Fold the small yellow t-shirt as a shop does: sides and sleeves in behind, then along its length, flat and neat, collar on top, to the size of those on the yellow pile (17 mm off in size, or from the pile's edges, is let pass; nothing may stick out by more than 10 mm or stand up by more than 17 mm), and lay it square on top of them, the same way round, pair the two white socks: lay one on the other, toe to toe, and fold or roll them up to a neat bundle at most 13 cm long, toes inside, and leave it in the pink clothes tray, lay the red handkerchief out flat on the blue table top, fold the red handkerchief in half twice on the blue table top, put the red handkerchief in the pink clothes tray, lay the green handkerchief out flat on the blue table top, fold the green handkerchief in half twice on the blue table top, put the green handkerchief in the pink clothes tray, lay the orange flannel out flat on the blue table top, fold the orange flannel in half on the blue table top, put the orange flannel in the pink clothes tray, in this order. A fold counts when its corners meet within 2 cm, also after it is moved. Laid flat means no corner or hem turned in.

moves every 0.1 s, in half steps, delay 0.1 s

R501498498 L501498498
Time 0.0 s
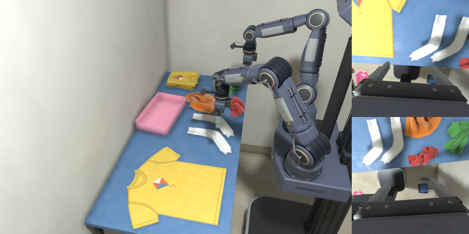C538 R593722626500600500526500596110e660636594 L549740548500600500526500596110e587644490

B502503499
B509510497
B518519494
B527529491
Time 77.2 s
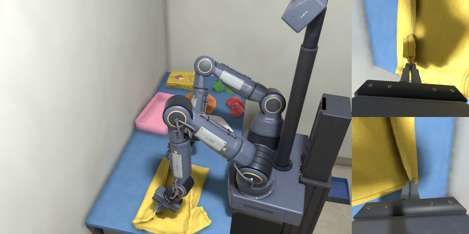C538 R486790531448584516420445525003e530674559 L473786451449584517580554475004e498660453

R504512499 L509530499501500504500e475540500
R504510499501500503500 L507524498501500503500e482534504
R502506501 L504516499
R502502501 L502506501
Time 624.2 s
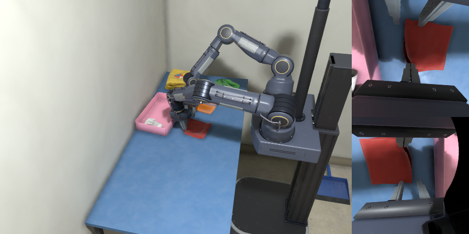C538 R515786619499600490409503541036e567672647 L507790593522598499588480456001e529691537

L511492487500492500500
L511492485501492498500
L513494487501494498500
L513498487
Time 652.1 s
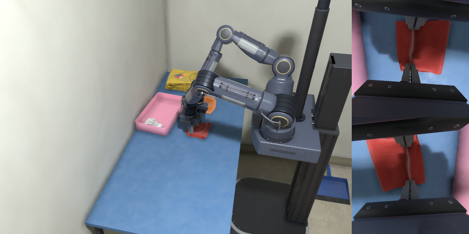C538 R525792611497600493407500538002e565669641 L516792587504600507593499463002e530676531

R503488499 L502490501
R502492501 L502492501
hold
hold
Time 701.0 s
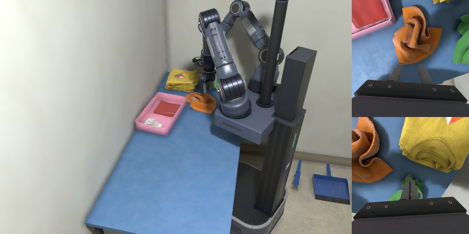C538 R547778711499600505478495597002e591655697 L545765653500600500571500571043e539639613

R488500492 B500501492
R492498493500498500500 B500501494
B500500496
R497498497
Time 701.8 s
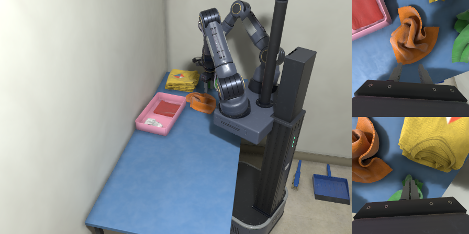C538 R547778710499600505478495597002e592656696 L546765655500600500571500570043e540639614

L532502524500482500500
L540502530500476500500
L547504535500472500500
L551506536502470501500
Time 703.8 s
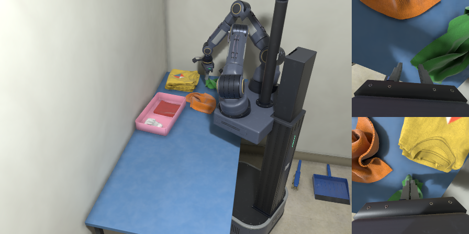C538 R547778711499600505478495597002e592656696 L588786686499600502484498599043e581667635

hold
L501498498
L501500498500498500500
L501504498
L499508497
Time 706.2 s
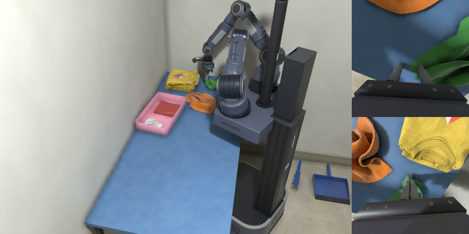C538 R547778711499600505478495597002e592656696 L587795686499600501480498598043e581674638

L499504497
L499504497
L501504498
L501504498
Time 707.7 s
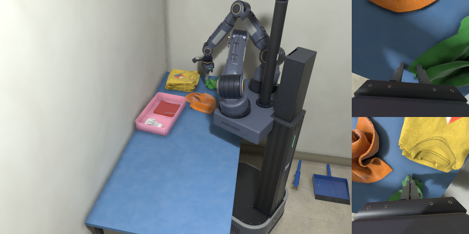C538 R547778711499600505478495597002e592656696 L587796687500600503480497598031e581675638

L498504499502500501496
L497504501
L499504504500500500497
L499502504502500501500
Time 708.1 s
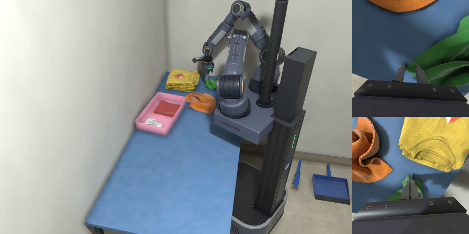C538 R547778711499600505478495597002e592656696 L587796688499600504481496598024e581675638

L497502501502500501496
L497504501
L497504501502500501496
L499502504
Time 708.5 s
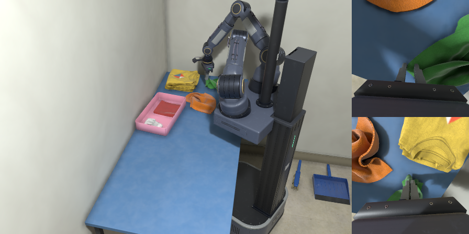C538 R547778711499600505478495597002e592656696 L586796689499600504481496598016e581675638

L499502502502500501496
L499504502
L498504499502500501494
L497504501502500501494
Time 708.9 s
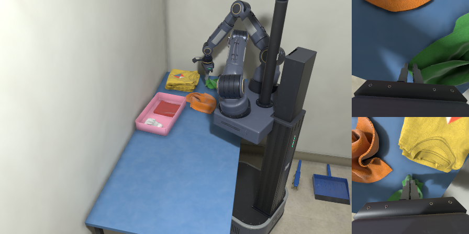C538 R547778711499600505478495597002e592656696 L586796690499600506481494598005e581675638

L498504499500500500495
hold
hold
hold
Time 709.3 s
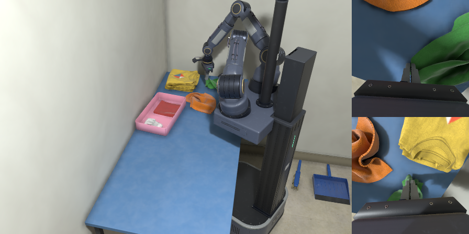C538 R547778711499600505478495597002e592656696 L586796690499600506481494598002e581676638

hold
hold
hold
R498494499500504500500 L499492497500502500500
R498488499500512500500 L499480497500504500500
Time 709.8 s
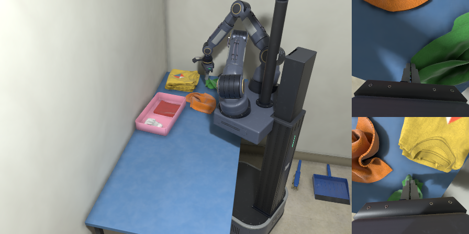C538 R547778711499600505479495598002e592656696 L586795690499600506481494598001e581675638

R497480501498518499500 L500460500500506500500
R497474503498524499500 L500448500497510501500
R494470504498528499500 L500440500497512501500
R494468504498530499500 L498438499497512501500
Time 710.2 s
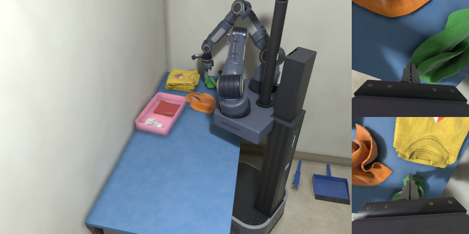C538 R546773712500600504495496600002e592653695 L586786691499600505487495599001e580668636

R495466503497532501500 L498438499498516499500
R495464503499532502500 L499440497498520499500
R496466501500530500500 L497446495497522501500
R495464503500532500500 L497446495497522501500
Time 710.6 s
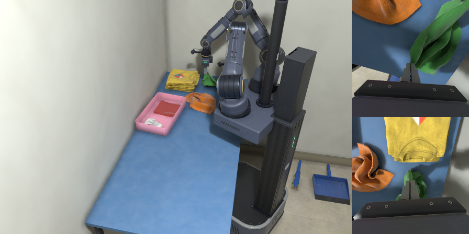C538 R544766713500600503518497598002e594649692 L585773691499600504501496600001e577660633

R495466503498532499500 L497448495498522499500
R493464502497532501500 L497448495498524499500
R494464500497530501500 L497448495497524501500
R496464501500530500500 L498450493497524501500
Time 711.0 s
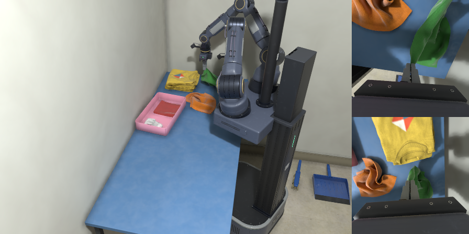C538 R543758714500600501543499590002e595646690 L585761690499600502520498598001e574654629

R496460501500532500500 L496450492497524501500
R494458500498532499500 L495450490498524499500
R494456500497530501500 L495446490498522499500
R494456500499526502500 L495446490498518499500
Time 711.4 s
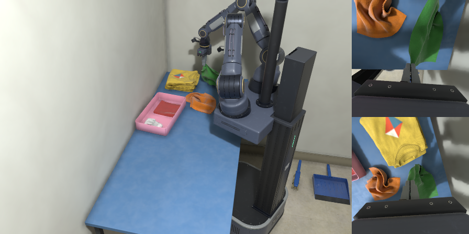C538 R542750714500600500560500580002e596642687 L584752689500600501534499594001e571648625

R493452496500522500500 L494442485499512502500
R492448493500516500500 L491442482499506502500
R489444488500514500500 L489442477
R489440488500514500500 L486440472500502500500
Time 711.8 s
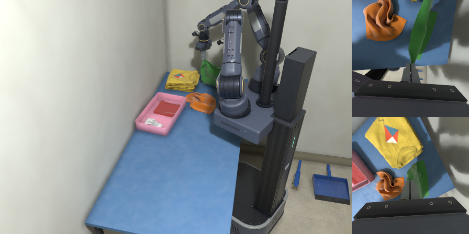C538 R540740714500600500571500571002e599638683 L582739686499600500540500592001e569641619

R487440483500514500500 L484440467
R487438481500514500500 L482438465500502500500
R487438481500514500500 L482442465498504499500
R489442482500512500500 L484446467
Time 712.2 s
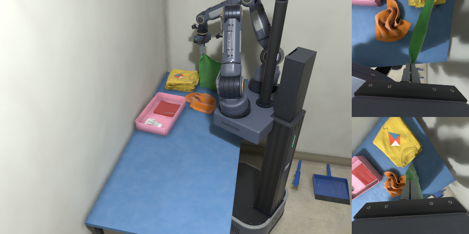C538 R537727710500600500578500563002e601634679 L578727679499600500541500591001e565633610

R491454484500510500500 L486456472500502500500
R494468487501508498500 L490470480
R496482492 L494484487
hold
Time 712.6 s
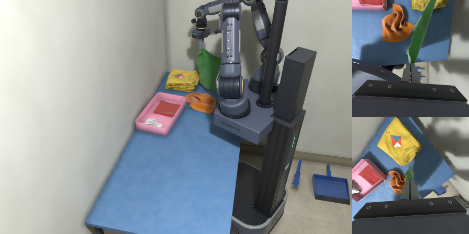C538 R536720708500600500581500559002e601632676 L576720675500600500542500591001e563629605

R501498498
hold
hold
hold
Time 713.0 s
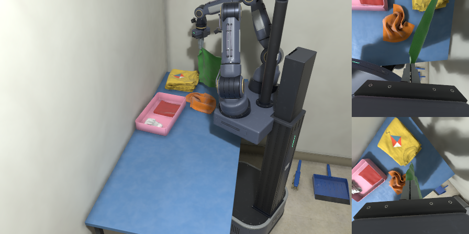C538 R536720708501600500581500559002e601632676 L576720675499600500542500591001e563629605

hold
hold
hold
hold
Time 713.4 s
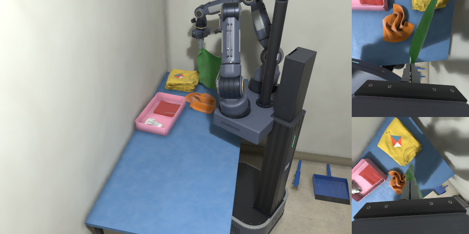C538 R536720708500600500581500559002e601632676 L576720675499600500542500591001e563629605

hold
hold
hold
hold
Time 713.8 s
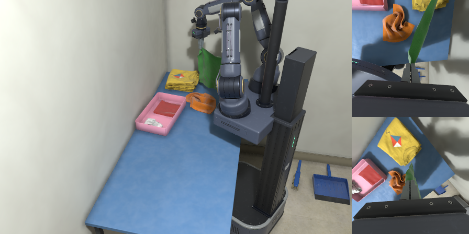C538 R536720708500600500581500559002e601632676 L576720675499600500542500591001e563629605

hold
hold
hold
hold
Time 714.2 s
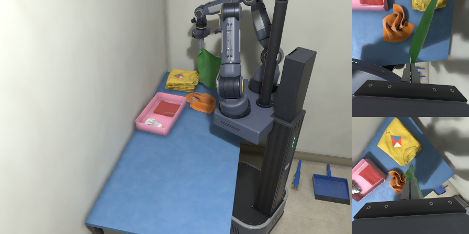C538 R536720708501600500581500559002e601632676 L576720675499600500542500591001e563629605

hold
hold
hold
hold
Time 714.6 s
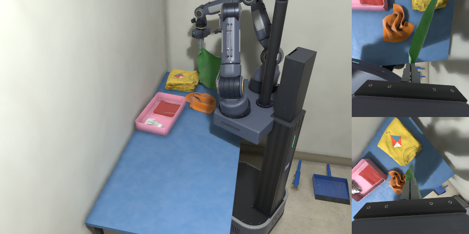C538 R536720708500600500581500559002e601632676 L576720675499600500542500591001e563629605

hold
R498494493 L498492493500502500500
R493488489499498502500 L494486487500506500500
R488478485501494503500 L489480482500510500500
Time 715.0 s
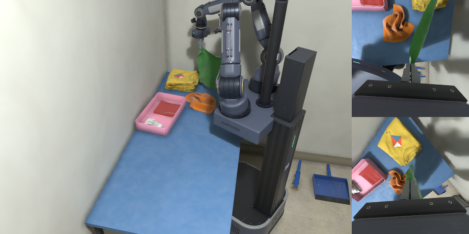C538 R535719708500600500581500559002e601632676 L575719674500600500544500590001e562628604

R487474483502494501500 L485476476500510500500
R486472480501494498500 L483472475500512500500
R486474480500494500500 L483474475500512500500
R487478483500494500500 L488478479500510500500
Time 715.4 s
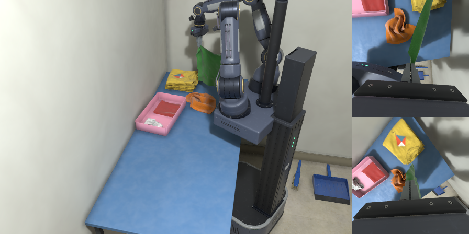C538 R532713704500600500578500563002e601631674 L572714670500600500551500586001e559625598

R494484487 L492484485500506500500
R496492492 L497492491
hold
hold
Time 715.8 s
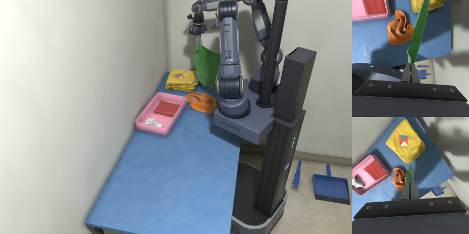C538 R531712703500600500577500564002e601631674 L571712668500600500553500585001e558624596

hold
hold
B495503508
B485507522
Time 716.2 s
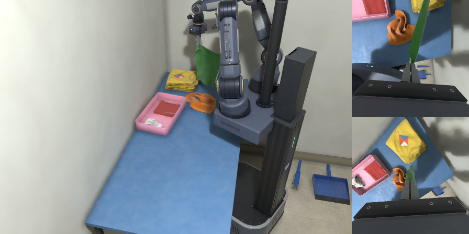C538 R530712701500600500576500565002e600631673 L570712667500600500552500585001e558624595

B474512538
L501496490 B464516551
B457519561
B452520569
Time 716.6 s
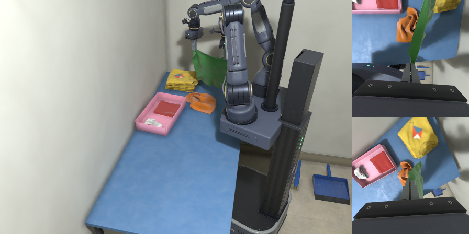C538 R522712676500600500566500575002e595630657 L566712647500600500540500592001e564624574

B451520571
R501500503 B450521572
B454520567
B459518560
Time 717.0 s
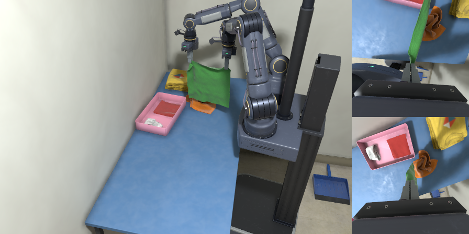C538 R516711637500600500550500587002e591631634 L565712618500600500521500598001e578624546

B467514548
B477510534
B488506518
hold
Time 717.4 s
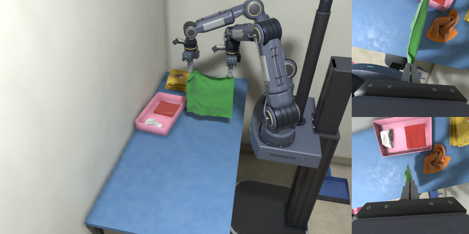C538 R516711616500600501540500592002e591631621 L567712603499600500510500599001e587624533

hold
hold
hold
hold
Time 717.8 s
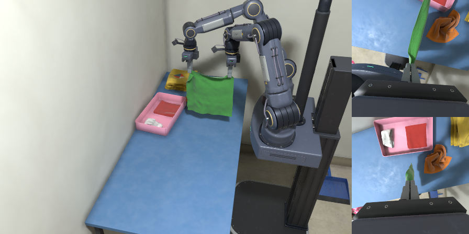C538 R516712617500600500540500592002e591631622 L567712603500600500510500599001e587624533

hold
hold
hold
hold
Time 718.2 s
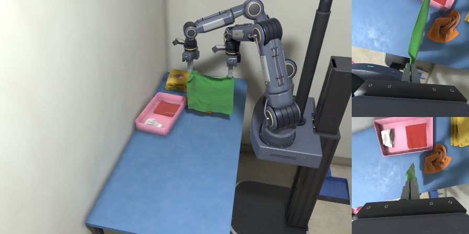C538 R516712617500600500540500592002e591631622 L567712603500600500510500599001e587624533

hold
hold
hold
hold
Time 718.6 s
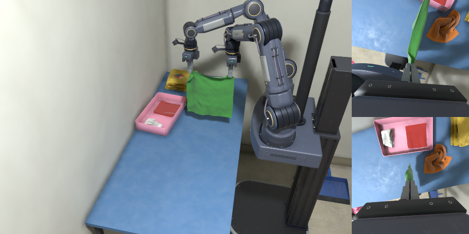C538 R516712617500600500540500592002e591631621 L567712603500600500510500599001e587624533

hold
hold
hold
hold
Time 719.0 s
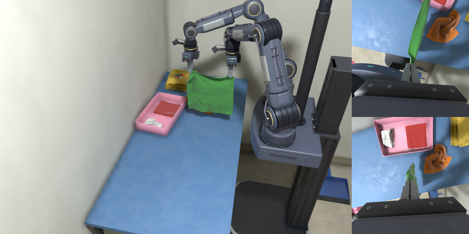C538 R516712617500600500540500592002e591631621 L567712603500600500510500599001e587624533

hold
hold
hold
hold
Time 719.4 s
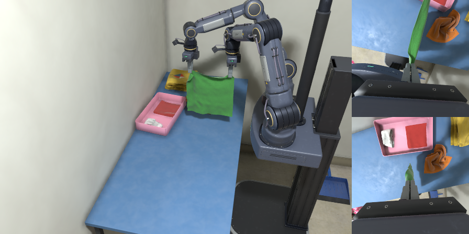C538 R516712617500600500540500592002e591631622 L567712603500600500510500599001e587624533

hold
hold
hold
hold
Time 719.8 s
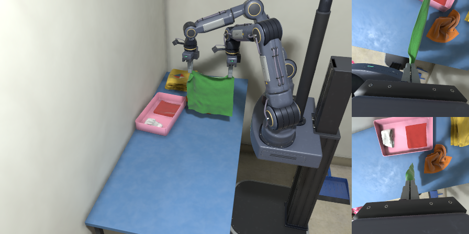C538 R516712617500600500540500592002e591631622 L567712603500600500510500599001e587624533

hold
hold
hold
hold
